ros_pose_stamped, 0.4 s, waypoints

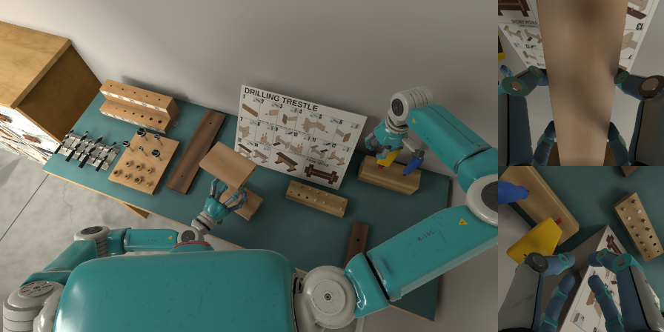R 434 -522 250, 0 0 -100, 29 96 0, 26, tips 0 -18 123, 19 0 123, 0 21 123, -19 0 123. L 381 -78 167, 78 -62 -1, 41 53 -74, 79, tips 0 47 123, 45 0 122, 0 -45 122, -48 0 123. Base. Camera 28 -166 1025, 44 4 -90, -4 -100 -7
right_pose: {position: {x: 0.4341, y: -0.5222, z: 0.2497}, orientation: {x: 0.146, y: 0.989, z: 0.002, w: 0.000}}
right_gripper: {position: 0.0257}
right_thumb: {thumb_x: 0.0000, thumb_y: -0.0184, thumb_z: 0.1231}
right_index: {index_x: 0.0188, index_y: 0.0000, index_z: 0.1235}
right_middle: {middle_x: 0.0000, middle_y: 0.0207, middle_z: 0.1229}
right_ring: {ring_x: -0.0192, ring_y: 0.0000, ring_z: 0.1233}
left_pose: {position: {x: 0.3813, y: -0.0777, z: 0.1666}, orientation: {x: -0.060, y: 0.708, z: -0.482, w: 0.513}}
left_gripper: {position: 0.0790}
left_thumb: {thumb_x: 0.0000, thumb_y: 0.0475, thumb_z: 0.1226}
left_index: {index_x: 0.0451, index_y: 0.0000, index_z: 0.1223}
left_middle: {middle_x: 0.0000, middle_y: -0.0449, middle_z: 0.1224}
left_ring: {ring_x: -0.0477, ring_y: 0.0000, ring_z: 0.1225}
base: {forward: 0.0000, left: 0.0000, turn_left: 0.000}

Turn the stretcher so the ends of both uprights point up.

right_pose: {position: {x: 0.3985, y: -0.4425, z: 0.2283}, orientation: {x: 0.023, y: 1.000, z: 0.002, w: -0.002}}
right_gripper: {position: 0.0167}
right_thumb: {thumb_x: 0.0000, thumb_y: -0.0139, thumb_z: 0.1211}
right_index: {index_x: 0.0114, index_y: 0.0000, index_z: 0.1200}
right_middle: {middle_x: 0.0000, middle_y: 0.0128, middle_z: 0.1204}
right_ring: {ring_x: -0.0118, ring_y: 0.0000, ring_z: 0.1199}
left_pose: {position: {x: 0.3916, y: -0.0654, z: 0.1781}, orientation: {x: -0.163, y: 0.690, z: -0.554, w: 0.436}}
left_gripper: {position: 0.0647}
left_thumb: {thumb_x: 0.0000, thumb_y: 0.0074, thumb_z: 0.1096}
left_index: {index_x: -0.0139, index_y: -0.0080, index_z: 0.0834}
left_middle: {middle_x: 0.0070, middle_y: 0.0149, middle_z: 0.0835}
left_ring: {ring_x: 0.0052, ring_y: -0.0050, ring_z: 0.0965}
base: {forward: -0.0006, left: 0.0001, turn_left: -0.001}
